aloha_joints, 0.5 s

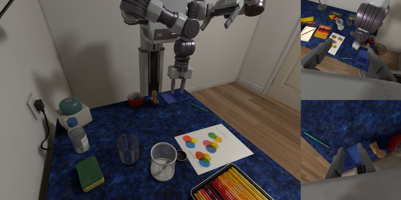R joints 103 19 -117 107 -69 3 11, 475 -119 845, 2 -7 -100, -25 -97 6, 38. L joints 97 46 -60 124 -64 10 -84, 480 32 1152, 29 -74 -61, -96 -20 -20, 104. Torso joints 677. Camera 1013 -504 1242, -76 33 -56, 40 92 0
[1.700, 0.798, -1.049, 2.158, -1.123, 0.179, -1.462, 1.00, 1.795, 0.326, -2.040, 1.874, -1.200, 0.057, 0.192, 0.36, 0.677]

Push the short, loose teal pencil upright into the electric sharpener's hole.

[1.696, 0.799, -1.050, 2.161, -1.121, 0.177, -1.463, 1.00, 1.733, 0.028, -2.118, 1.378, -1.084, 0.242, -0.412, 0.36, 0.678]
